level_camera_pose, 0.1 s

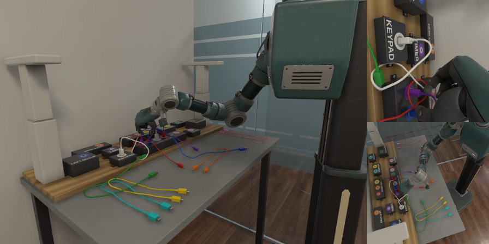R -161 268 930, -1 81 59, -100 0 -1, 12, tips 15 28 124, 15 66 126, 6 43 73, -10 39 64, -22 40 59. Base. Camera 402, 0 23 97, 100 1 0
R460567483499581559400500499012t500500500i500500500m500500500r500500500l500500500 B500500500

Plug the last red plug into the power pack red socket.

R465569481495588548401501490012r500501501
